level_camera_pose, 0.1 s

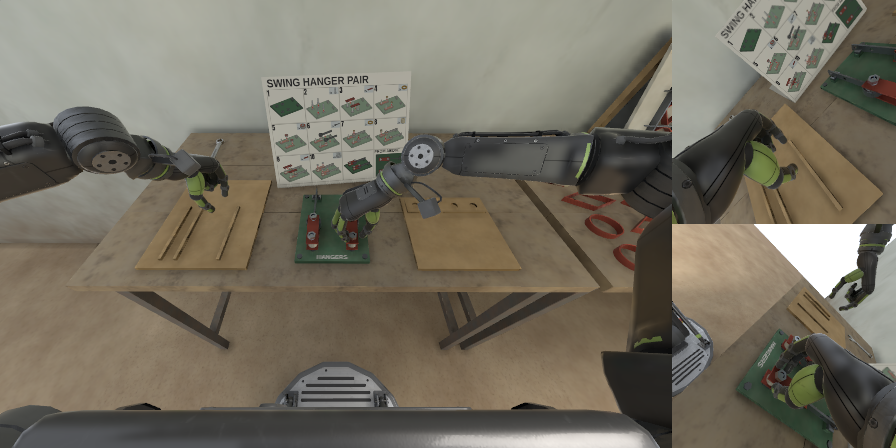R 43 411 314, -3 100 0, -99 -3 -10, 22, tips 15 28 124, 24 66 125, 6 65 125, -10 40 66, -22 39 60. L -267 350 366, 0 100 0, -26 0 -97, 22, tips 15 -21 124, 15 -72 125, 7 -44 74, -10 -40 66, -21 -39 59. Base. Head 0 50. Camera 464, 0 77 64, 100 0 0
R511603329497600500401497490022t500500500i500500500m500500500r500500500l500500500 L433588342500600500474500403022t500500500i500500500m500500500r500500500l500500500 B500500500 E500500

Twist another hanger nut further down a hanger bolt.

R511603329497600499413497450022m500499500r500500499 L433588342500600500474500403021
